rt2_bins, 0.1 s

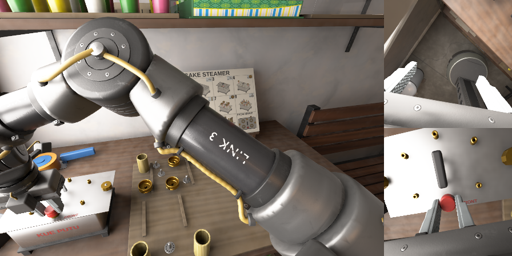R 542 85 142, 17 -6 -98, -31 -95 0, 27. L 361 396 281, 0 0 -100, 10 -99 0, 110. Base. Head -34 32. Camera 124 -50 541, 70 -48 -53, -56 -83 0

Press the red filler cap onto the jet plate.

0 128 128 127 128 128 128 255 128 128 128 128 128 128 0 128 128 128 128 128
